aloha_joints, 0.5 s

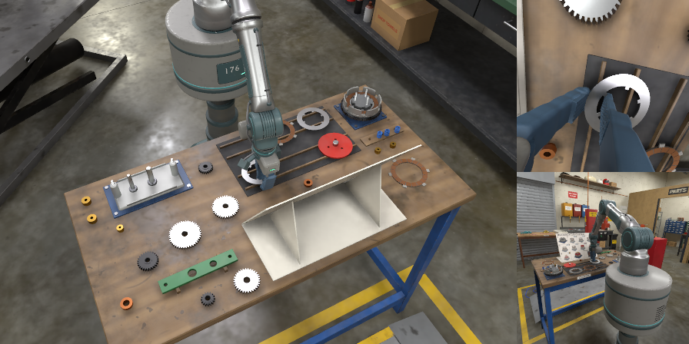R joints 16 59 78 -1 49 -96, 636 -175 13, -11 2 -99, -98 16 11, 22. Torso joints 274. Base. Camera 1384 -624 1084, -55 32 -77, 52 86 -1
[0.278, 1.037, 1.357, -0.011, 0.851, -1.678, 0.25, 0.274, 0.000, 0.000, 0.000]

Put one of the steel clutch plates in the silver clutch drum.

[0.286, 0.939, 1.586, 0.023, 0.512, -1.712, 0.00, 0.274, 0.000, 0.000, 0.000]
